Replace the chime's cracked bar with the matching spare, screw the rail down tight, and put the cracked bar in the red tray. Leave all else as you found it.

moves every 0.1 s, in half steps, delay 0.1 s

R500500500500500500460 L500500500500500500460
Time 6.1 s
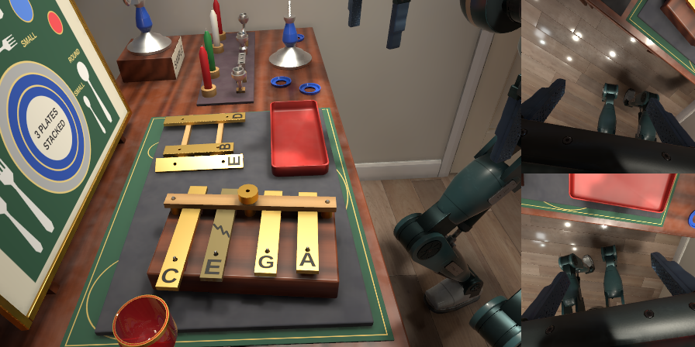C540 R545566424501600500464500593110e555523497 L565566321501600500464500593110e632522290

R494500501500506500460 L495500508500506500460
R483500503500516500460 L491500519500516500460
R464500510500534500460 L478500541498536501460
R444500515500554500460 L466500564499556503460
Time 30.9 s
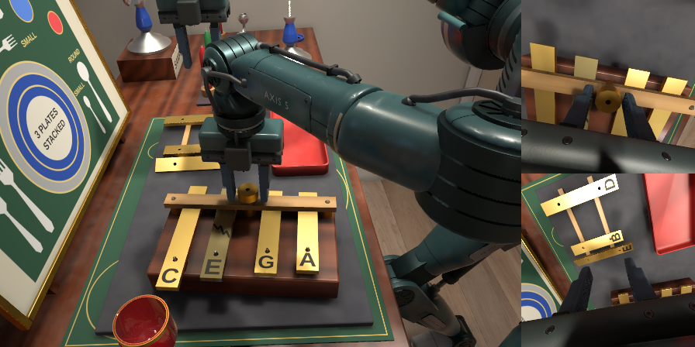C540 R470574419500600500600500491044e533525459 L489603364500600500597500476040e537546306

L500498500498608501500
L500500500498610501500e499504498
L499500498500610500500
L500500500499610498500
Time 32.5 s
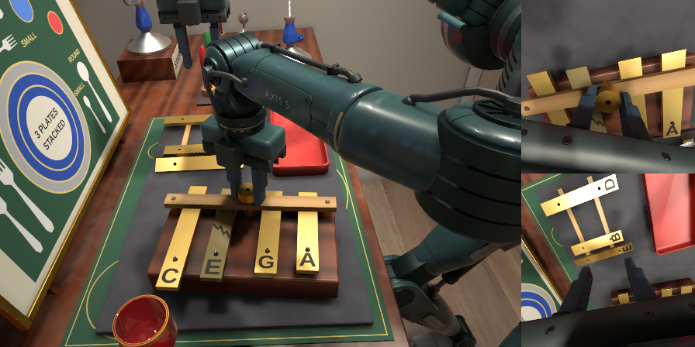C540 R470574419500600500600500491044e533525459 L489603364500600500590500457031e537545306

L500500500501392502500e502492499
L499500498501390502500
L500500500501390502500e503488498
L500500500501392502500
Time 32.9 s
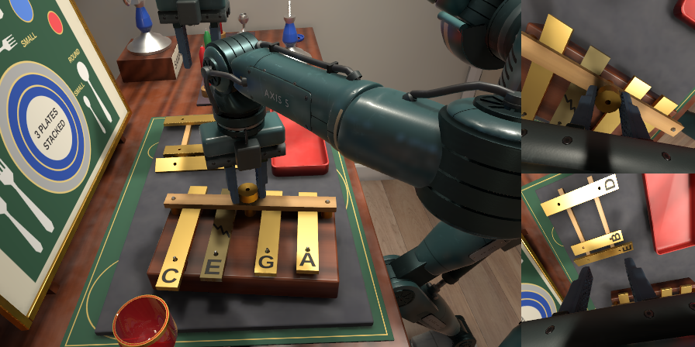C540 R469574419500600500600500491044e533525459 L489603364500600500595500532031e537544306

L500500500501392502500e503488501
L500500500501392502500
L500500500501392502500
L500500500501390502500e500488504
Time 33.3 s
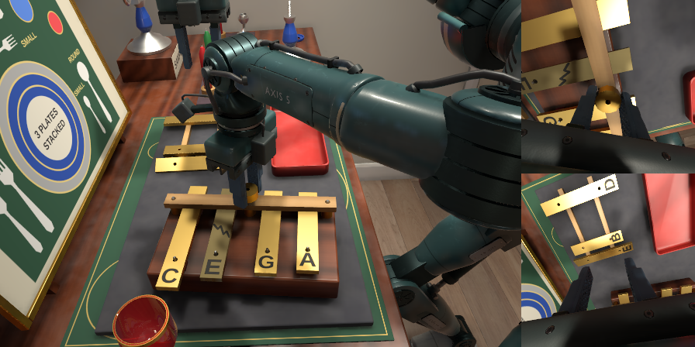C540 R470574419500600500600500491044e533526459 L489603363500600500545500589031e538542306

L500500500503390501500
L500500500503392501500
L500500500502392499500e504488502
L500500500502392499500
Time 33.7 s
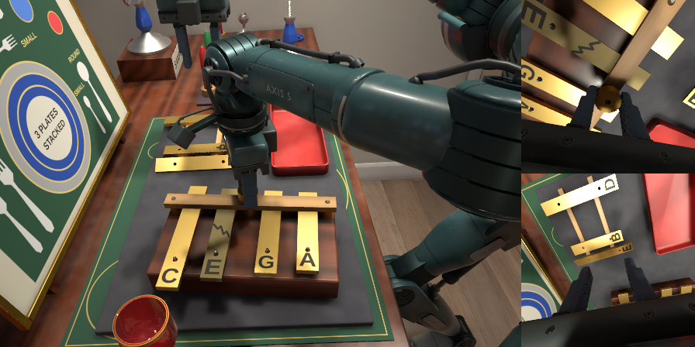C540 R470574419500600500600500491044e533525459 L489603363499600500469500595031e538541306

L500500500500392500500
L500500500501398502500e502488503
L500498500501434502500
L500498500500474500500
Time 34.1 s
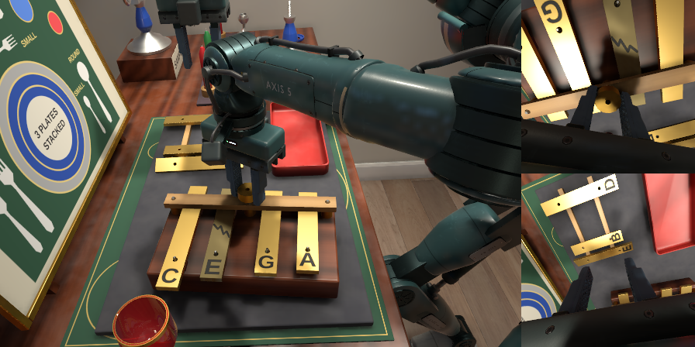C540 R470574419500600500600500491044e533525459 L489603363500600499412500547031e538538308

L500496500
hold
hold
hold
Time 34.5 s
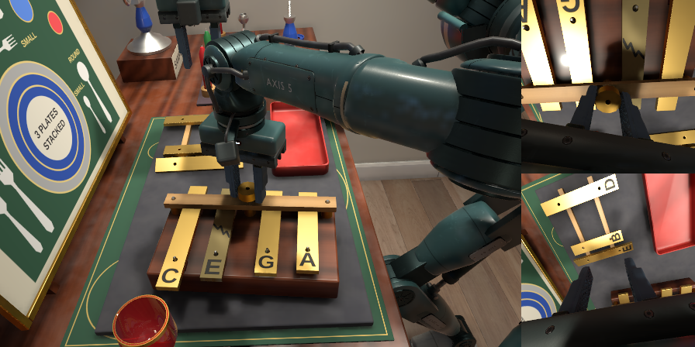C540 R470574419500600500600500491044e533525459 L489603363500600499407500537031e539537308

L500492500
L504486502500502500500
L514476508500508500500
L530468519502516499500
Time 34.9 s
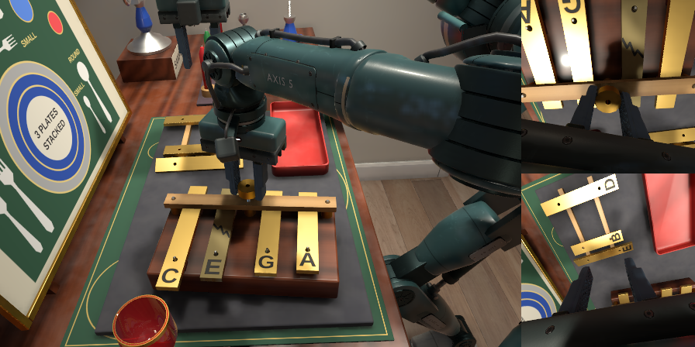C540 R469574419500600500600500491044e533525459 L489601364500600499407500538031e539537308

L551468531500526500500
L571478542500534500500e510470497
L585490550500540500500e509472504
L589500552500540500500
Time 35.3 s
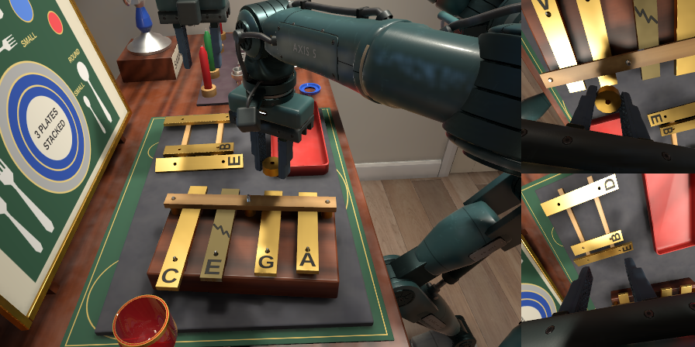C540 R470574419500600500600500491044e533525459 L501595371499600500417500556031e540532307

L583518551499540498500
L573534545499540498500
L554558533500538500500
L536576521502532499500
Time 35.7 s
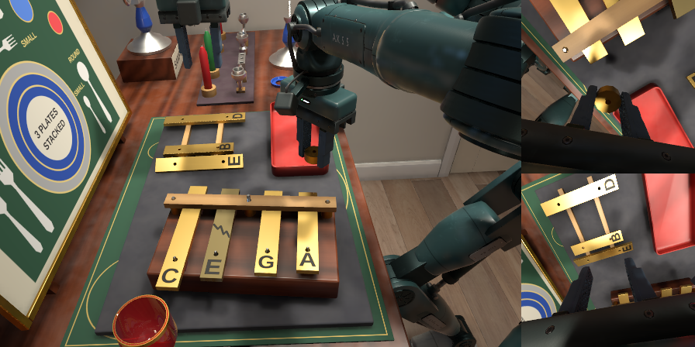C540 R470574419500600500600500491044e533525459 L518600380499600499436500577031e541531310

L517584509502520499500e488538512
L506580503500512500500e491534512
L500562500
L500544500
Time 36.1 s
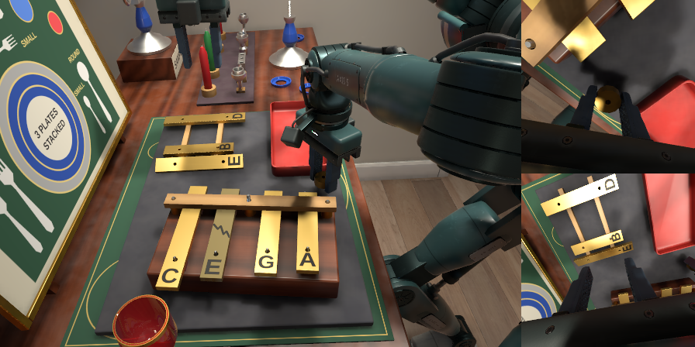C540 R470574419500600500600500491044e533525459 L521617382500600500448500585031e538538312

L499524498
L500512500
L498504501
hold
hold
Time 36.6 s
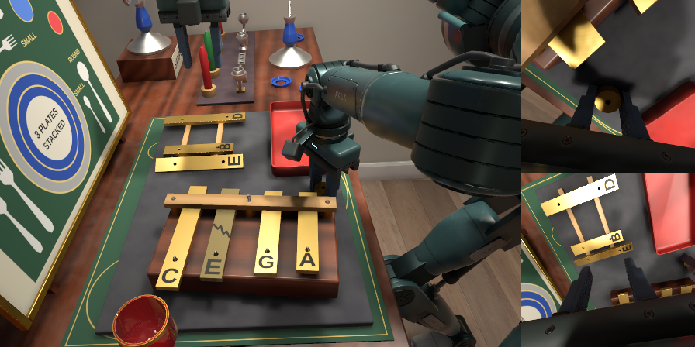C540 R470574419500600500600500491044e533525459 L521621382500600500448500585031e538542313

L500500500
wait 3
L500500500500500500511
hold
hold
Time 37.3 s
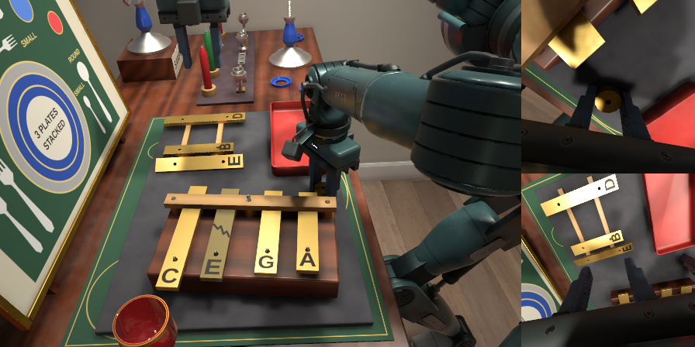C540 R470574419500600500600500491044e533525459 L521621382499600500448500585037e538541313

hold
L500496500
L500488500
L498472501500502500500
L498446501500506500500
